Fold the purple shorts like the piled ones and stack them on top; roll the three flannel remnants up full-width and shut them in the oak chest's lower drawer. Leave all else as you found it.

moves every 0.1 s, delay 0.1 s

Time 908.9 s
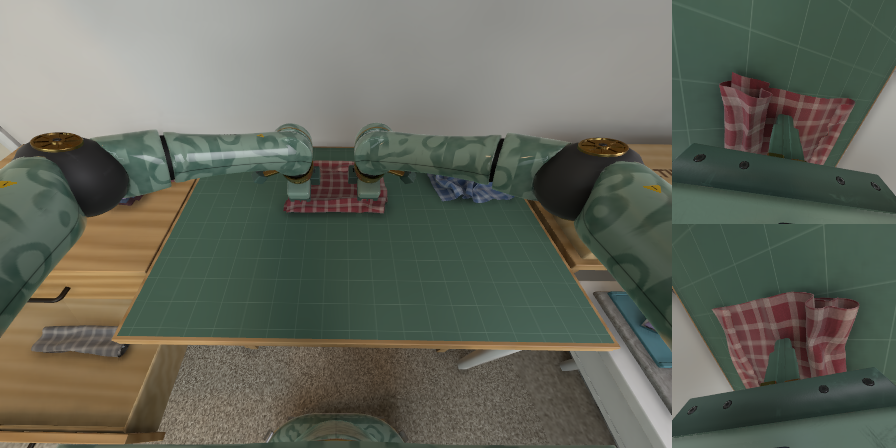C551 R520620372500591542499542409000e575549305 L482619372500591542501458591000e428547305 E500552

hold
R500500500
hold
R500501500
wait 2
R500501504 L500501504
R501501508 L500501508
R501501510 L500501510
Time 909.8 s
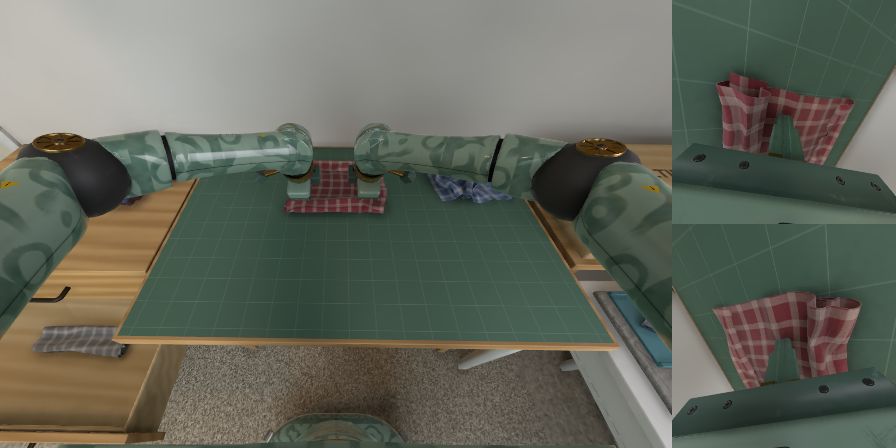C551 R520620373500591543500543409000e574549305 L482619373500591542501458591000e428548306 E500552

R500501510 L500501511
R499501510 L500500511
R500501511 L500500511
R501501511 L500501510501500500500
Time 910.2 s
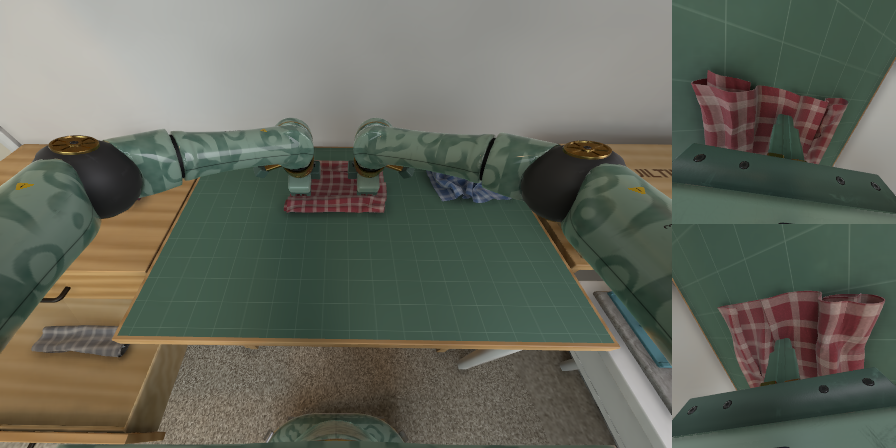C551 R520620377500591542499542409000e571550305 L482619377500591542501458591000e431549306 E500552

R500501511 L500500510
R500501510 L500500511
R500501510 L500500510
R500501506 L500500506
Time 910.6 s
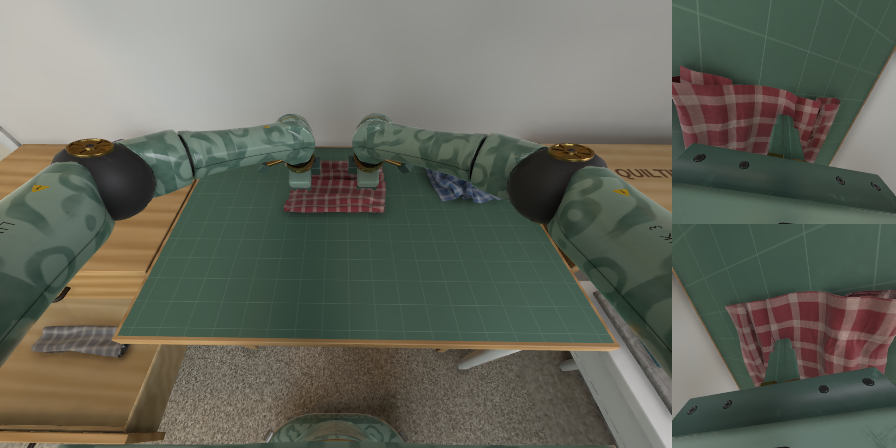C551 R520620381500591542500542409000e568551305 L482619381500591542501458591000e435550306 E500552

hold
hold
hold
R500494500499500500510 L500494499499500500510
R500488499497500500509 L500488499497500500509
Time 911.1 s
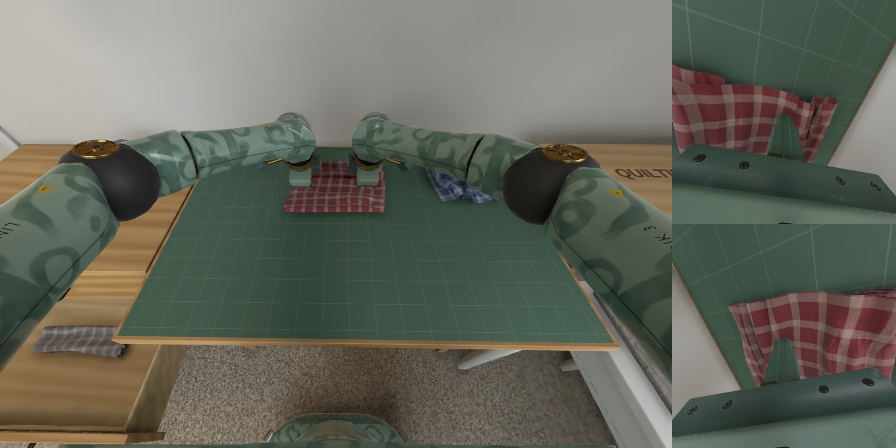C551 R520620382500591542499542409000e566551305 L482619382500591542501458591000e436550306 E500552

R500484497496500500500 L500484498496500500500
R499483495496500500507 L501484495496500500507
R499487488493500500500 L500488488493500500500e500489502
R499492480489500500508 L500492481489500500510
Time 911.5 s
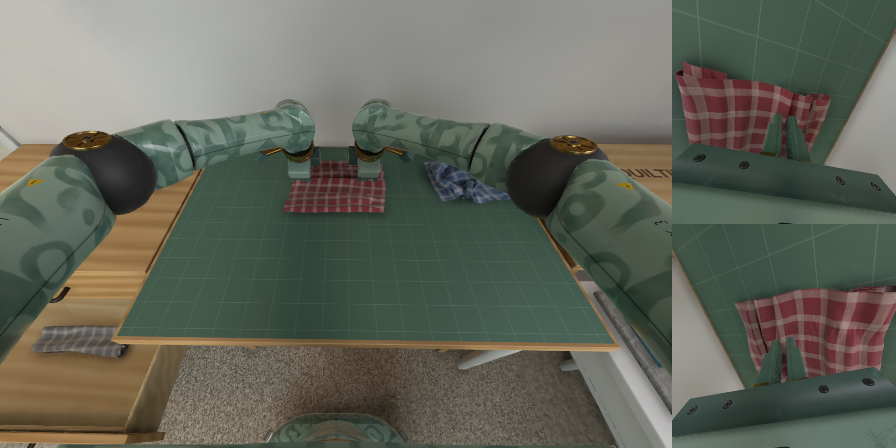C551 R520614381500593538499538407015e566548306 L482613381500593538501462593013e436547306 E500552

R500494476487500500500e502491501 L500495476487500500500
R500494475487500500507 L501495475486500500507
R499494475486500500500 L500494475486500501500
R499494475486500500507 L500494475487500501507
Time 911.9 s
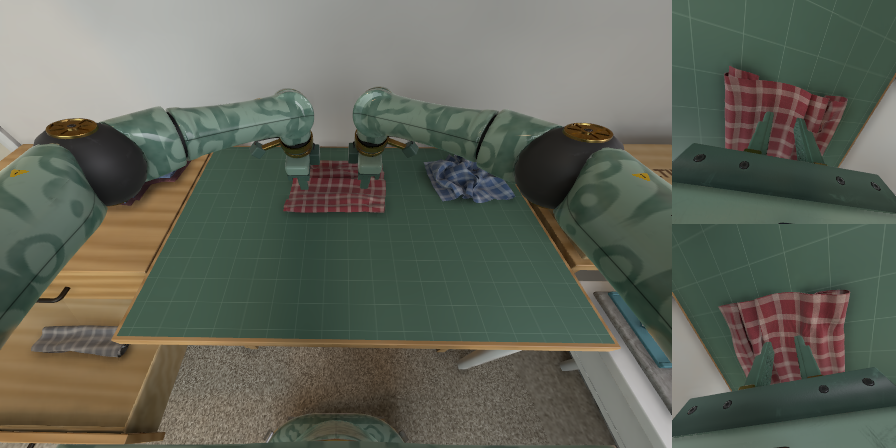C551 R520611372500598522499522402030e567545306 L482611372500598522501478598030e435544307 E500552

R499494475486500500500 L500494475487500500500
R500494477487500500500 L500494477487500500500
R500496485492500500500 L501496485491500500500
hold
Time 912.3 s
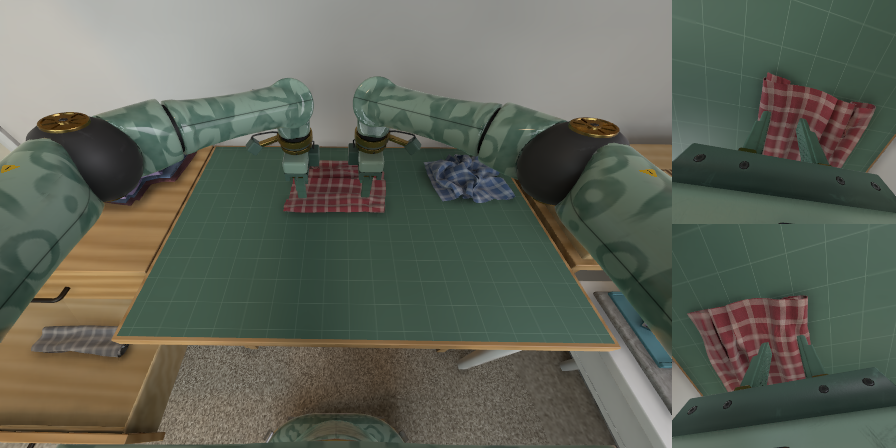C551 R520609362500600503499503400037e567544306 L482608363500600503501497600037e435542307 E500552

hold
hold
R500505494 L499505494
R500509489500500500497 L499509489500500500497
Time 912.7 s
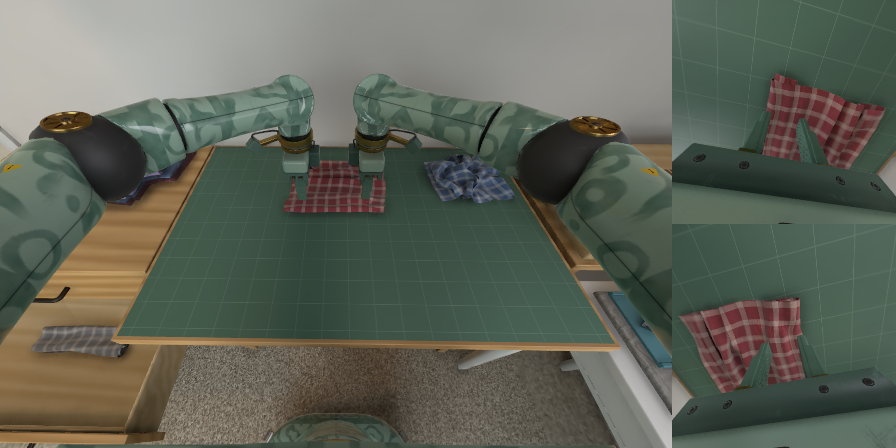C551 R520609361500600500499500400037e567544306 L483608361500600500501500600037e436542307 E500552

R500512487 L499512487
R500511488 L500512489
R501514493 L500514493
R500516497 L500515497
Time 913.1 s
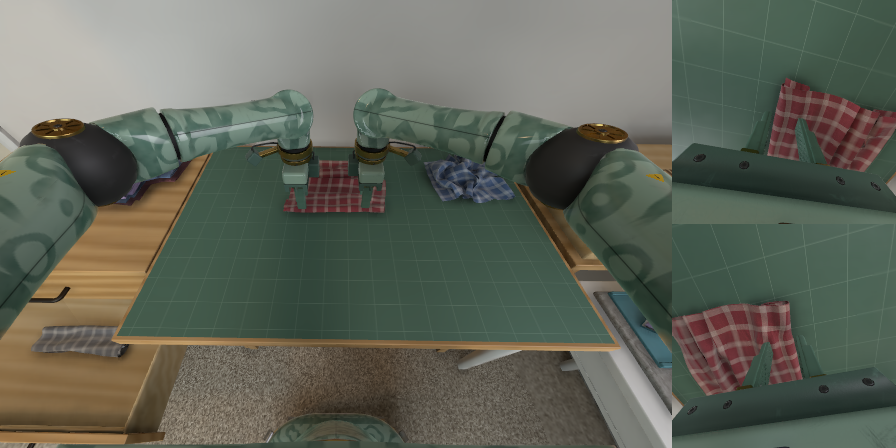C551 R520613356500600501499501400034e571546306 L482613357500600500501500600034e432544306 E500552

R500517499 L500516499
R500515500 L500515499
R500509499 L500509500
hold
